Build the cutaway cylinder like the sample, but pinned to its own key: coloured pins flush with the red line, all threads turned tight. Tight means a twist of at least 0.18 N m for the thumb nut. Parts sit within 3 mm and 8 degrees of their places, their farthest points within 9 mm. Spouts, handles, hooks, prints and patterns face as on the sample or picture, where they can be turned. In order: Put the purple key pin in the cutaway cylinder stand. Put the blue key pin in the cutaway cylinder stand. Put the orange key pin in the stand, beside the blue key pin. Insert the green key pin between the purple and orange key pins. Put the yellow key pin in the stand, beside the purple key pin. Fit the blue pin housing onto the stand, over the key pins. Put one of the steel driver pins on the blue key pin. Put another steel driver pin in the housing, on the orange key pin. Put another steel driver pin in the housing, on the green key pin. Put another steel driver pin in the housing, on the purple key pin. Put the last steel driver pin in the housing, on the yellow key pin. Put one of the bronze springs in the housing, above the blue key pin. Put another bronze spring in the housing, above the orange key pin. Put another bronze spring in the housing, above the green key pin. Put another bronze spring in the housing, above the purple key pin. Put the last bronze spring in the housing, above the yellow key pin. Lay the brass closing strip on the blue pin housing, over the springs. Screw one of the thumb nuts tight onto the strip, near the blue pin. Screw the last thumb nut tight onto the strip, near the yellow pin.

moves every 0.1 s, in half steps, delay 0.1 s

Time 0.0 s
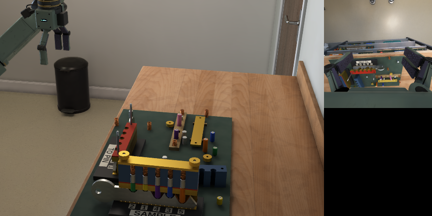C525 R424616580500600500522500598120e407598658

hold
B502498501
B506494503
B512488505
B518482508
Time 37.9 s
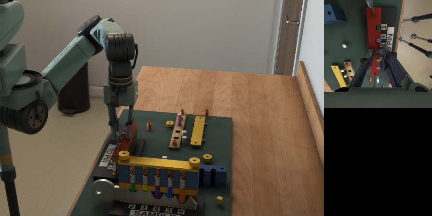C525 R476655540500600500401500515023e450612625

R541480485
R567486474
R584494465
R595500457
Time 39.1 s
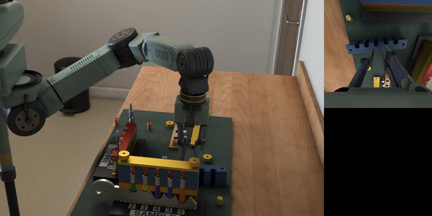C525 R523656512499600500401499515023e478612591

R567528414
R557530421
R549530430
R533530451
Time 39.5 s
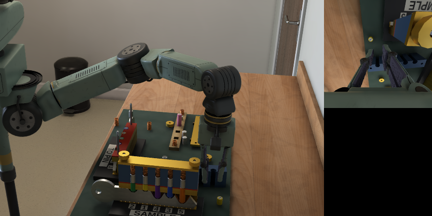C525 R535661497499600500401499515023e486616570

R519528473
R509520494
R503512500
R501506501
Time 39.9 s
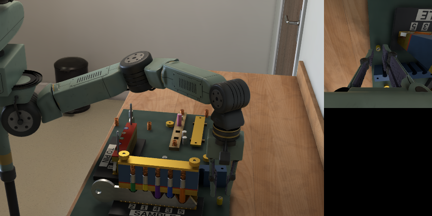C525 R540666491500600500401500515023e488620563

hold
hold
hold
R499508496
R497516494
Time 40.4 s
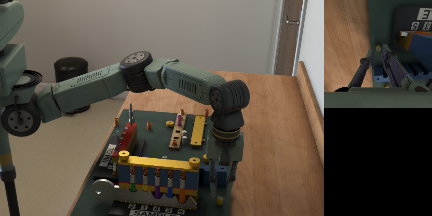C525 R540667491500600500401500515023e488620563

R499520496
R500520500
R500516500
R500512500
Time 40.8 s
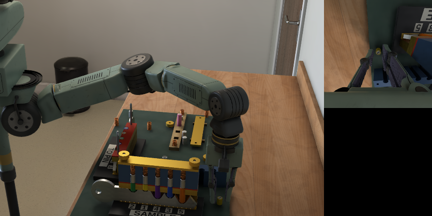C525 R540671490500600500401500515023e489622563

hold
hold
R500500500500500500486
hold
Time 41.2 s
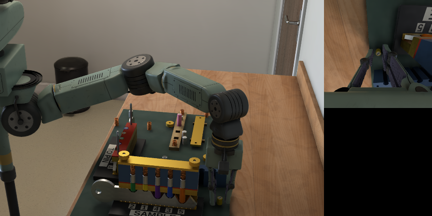C525 R540672490500600500401500515023e489622564

hold
hold
R500500500500500500495
hold
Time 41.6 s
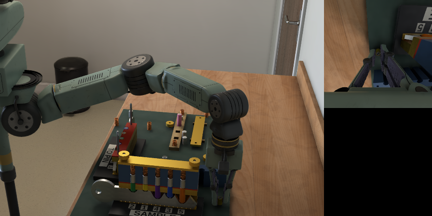C525 R540672490500600500401500515012e489622564

R500498500500500500495
R500486500
R499468501500500500504
R494442506
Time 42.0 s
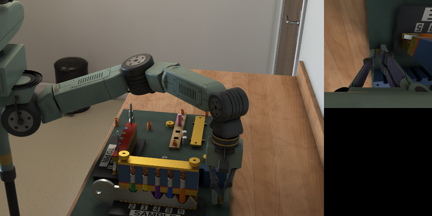C525 R540670490500600500401500515012e489622564

R486422514
R474410528
R460408542
R449414553
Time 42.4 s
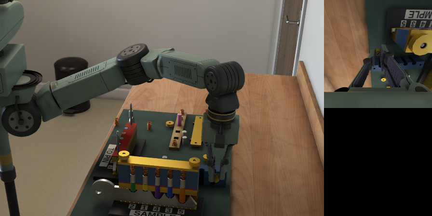C525 R536654494501600500401501515012e486615565

R439422558
R430434560
R422442560e466474570
R412450559e470490572
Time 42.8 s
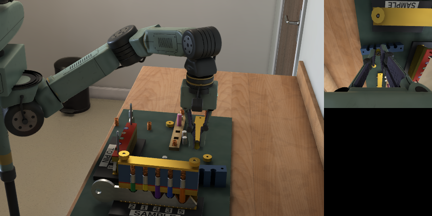C525 R523639506501600500401501515012e479606578

R409458556
R402466552
R398474547
R394484540
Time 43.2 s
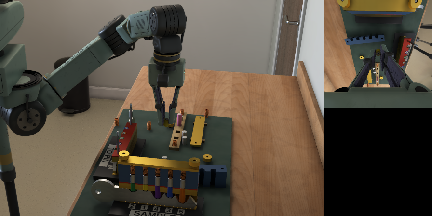C525 R503630517501600500401501515012e471603593

R394494535
R395510528
R401524522
R428540512
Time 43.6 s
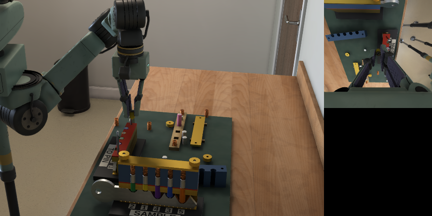C525 R482630524501600500401501515012e463601605

R455554505
R479570501
R493576501
R499566501
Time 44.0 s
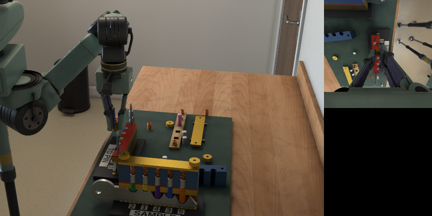C525 R473642525500600500401500515012e461605611

R500550500
R500532500
R500516500
R500506500
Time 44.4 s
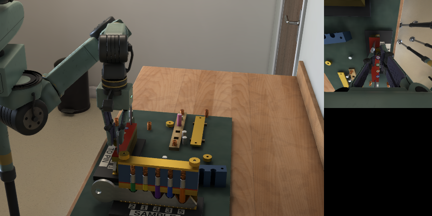C525 R473652525500600500401500515012e462609613

hold
hold
R501502501
R501506501
R501510501
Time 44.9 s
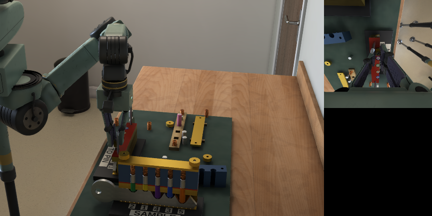C525 R473652525500600500401500515012e462610613

R500510500
R500510500
R500508500
R500508500
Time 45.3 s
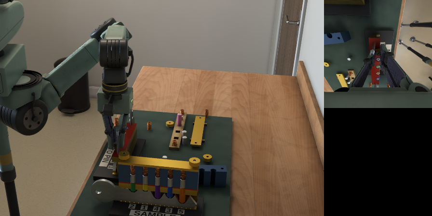C525 R474654526500600500401500515012e462611614

R500510500
R500508500
R500506500
R500502500500500500511
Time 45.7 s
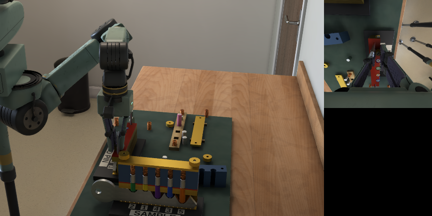C525 R474656526500600500401500515012e463611614

hold
R500500500
hold
hold
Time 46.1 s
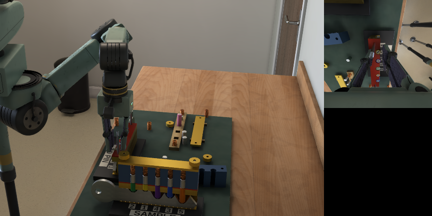C525 R473656526500600500401500515023e463612614

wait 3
R500486500
R500468500
R500444500
R499428499500500500519
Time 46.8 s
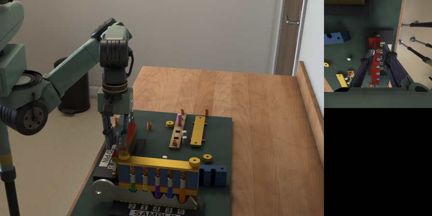C525 R474653526500600500401500515023e462610614

R500426500
R500440500500498500500
R503462500500488500500
R504484499500474500500e499490493
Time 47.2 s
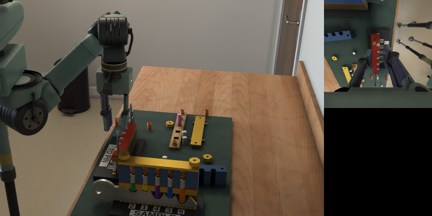C525 R473639526500600500401500515034e461605611

R509496497500466500500e507500493
R513498496500462500500e501494493
R518498496500462500500e499492493
R521498496500460500500e510504490
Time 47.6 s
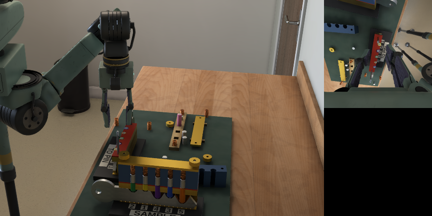C525 R475637525500600500400500493042e460604610

R525500495500460500500e511502489
R530500493500460500500e514504486
R533498490501460499500e520508483
R535498490500462500500
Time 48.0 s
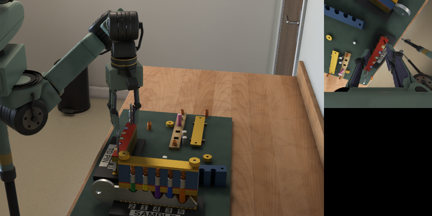C525 R480637524500600500407500465042e462604608

R538498490500462500500
R540498489500460500500e509494483
R541500488500462497500e521510482
R545502489499462499500e519506482
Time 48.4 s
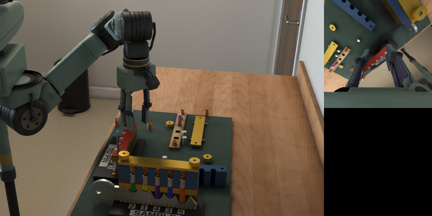C525 R488636522499600500420500440042e465603604

R545500489500460500500e507492482
R544498490501460499500e513498479
R544500488500462497500e523512478
R545502489499462499500e519508479
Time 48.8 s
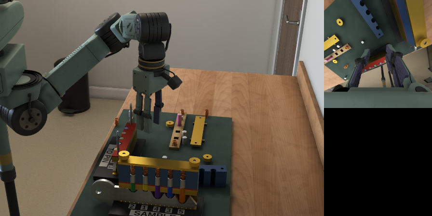C525 R497636519500600501441500420042e468603600

R545502489500460500500
R542500489500460500500
R542500489500462497500e509496477
R542500489500462497500e521514476
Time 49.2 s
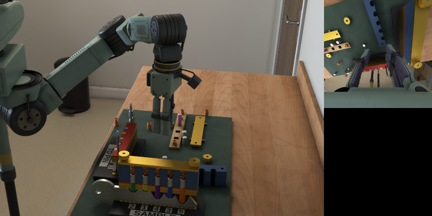C525 R507636517499600500466500406042e471603595

R550500488500460500500e524516470
R554504486500464500500
R551506486500476500500
R542510489
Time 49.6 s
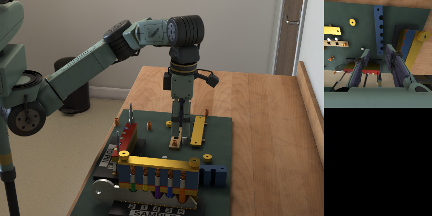C525 R517637515499600500493500400042e475605589

R527526493
R511544497
R506564500
R504576501
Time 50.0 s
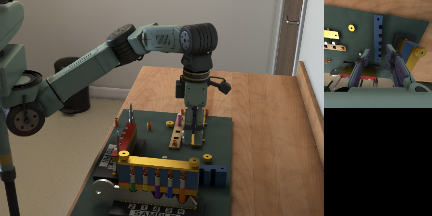C525 R523642513499600500497500400042e478608586

R501570501
R497550500
R494528500
R494518500
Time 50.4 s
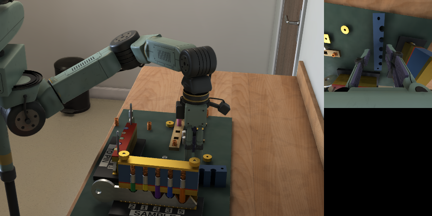C525 R523655513500600500497500400042e479613589

hold
R500502500
hold
hold
R500510500
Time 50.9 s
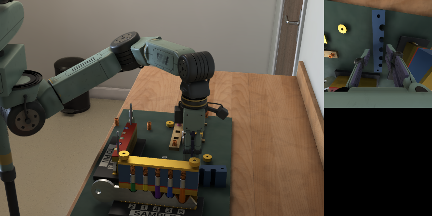C525 R523658513500600500497500400042e479614590

R500522500
R500532500
R500536500
R499536499
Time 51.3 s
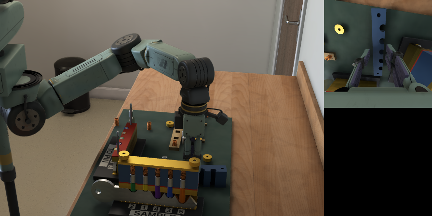C525 R523663513500600500497500400042e480616591

R500532500
R500524500
R500514500
R500506500499502499500
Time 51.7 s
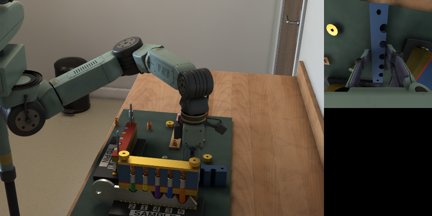C525 R523669513500600500497500400042e481619592

hold
R500500500500500500500
R500500500500500500481
hold
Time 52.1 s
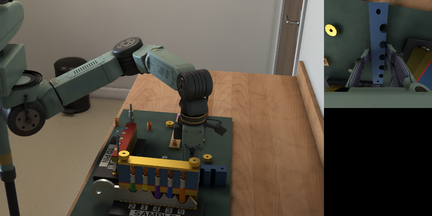C525 R523669513500600500496500400042e481619592

R500500500500500500500
hold
hold
hold
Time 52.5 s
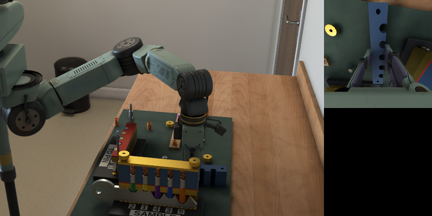C525 R523669513500600500496500400030e481619592

hold
R500500500500500500490
R500498500
R500488500500504500500
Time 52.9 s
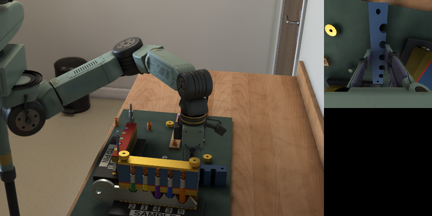C525 R523669513500600500496500400030e481619592

R499476501500510500500
R496462501500522500500
R491458503500532500500
R489454506500538500500
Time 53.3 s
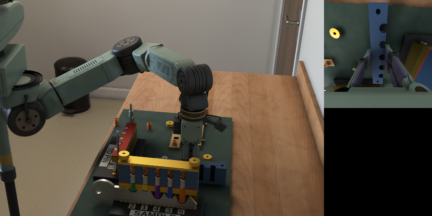C525 R522665513500600500485500401030e480618592

R484456510500538500500
R480456514501538499500
R477460514501538499500
R473460515500538500500
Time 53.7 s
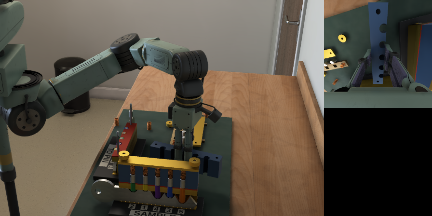C525 R519658515500600500461500408030e479616594

R469460517499538501500
R467458521500538500500
R466458520500538500500
R463460522501538501500e491502517
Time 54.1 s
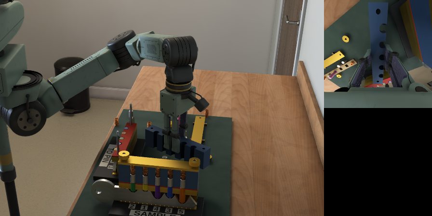C525 R513649519501600500435500424030e476615597

R460462522501540501500
R462464524500540500500
R459462524500538500500
R457464525500538500500e473478524
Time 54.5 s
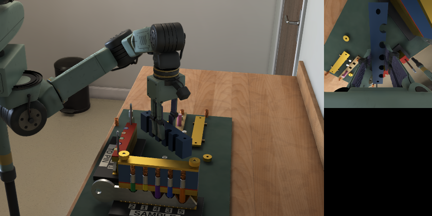C525 R505642524501600500416500446030e474616601

R457466525500538500500e469472525
R459468524501538501500e477486522
R462468524501538501500e484496518
R462472524501538501500e474486522
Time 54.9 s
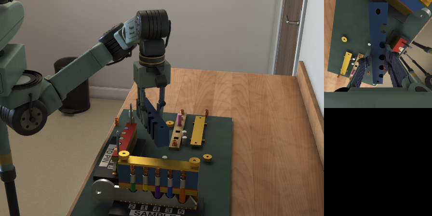C525 R496636529500600500404500472030e469613607

R459472524500538500500e470482524
R460474522500538500500e480494520
R462476524500538500500e477494522
R455478528501534501500e466486528
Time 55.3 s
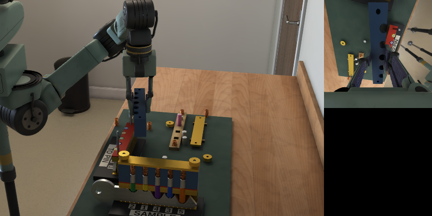C525 R488632534500600500400500500030e465611611

R447480532501526501500e463490531
R457492525500514500500
R476504515
R489508506
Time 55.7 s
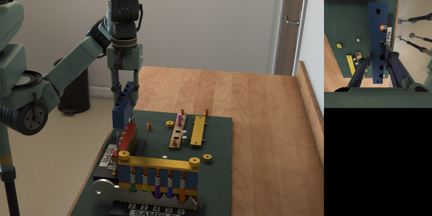C525 R479630539501600500401501516030e459610617

R496506501
hold
hold
hold
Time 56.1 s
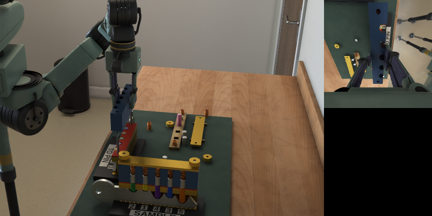C525 R478632540500600500401500515030e458612618

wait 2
R500496500
R500500500
R500504500
R500506500
R499506499
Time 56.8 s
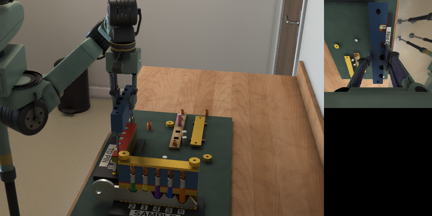C525 R478633540500600500401500515030e458612618

R499506499
R500508500
R499506501
R499506501
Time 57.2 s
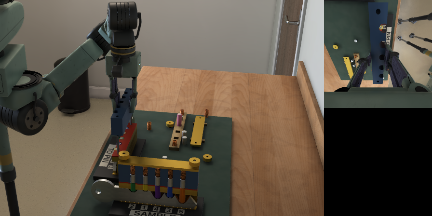C525 R478635540500600500401500515030e458613619

R500506500
R500506500
R500506500e493494504
R500506500e486488506
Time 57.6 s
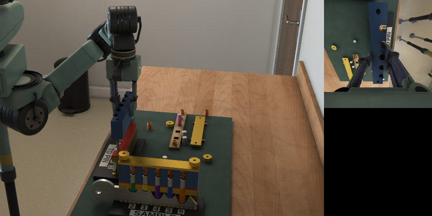C525 R478638540500600500401500515030e459615620

R500506500e483484506
R499506501e483486506
R499504501e489490506
R500504500e494496503
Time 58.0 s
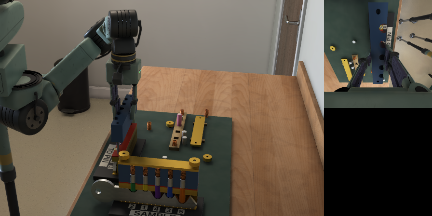C525 R478640540500600500401500515030e456612621

R500506500
R500508500
R500506500
R500506500
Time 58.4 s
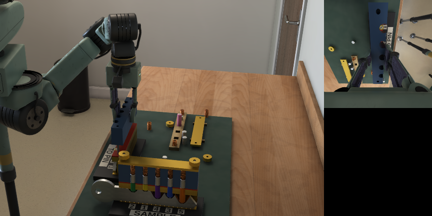C525 R478643540500600500401500515030e455613622

R500506500
R499506501
R499506501
R500506500
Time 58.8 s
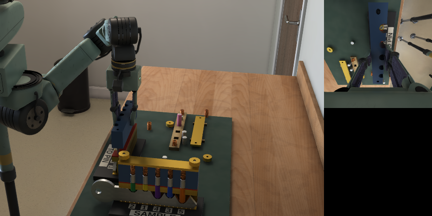C525 R478645540500600500401500515030e455614622

R500506500
R500506500
R500506500
R500506500
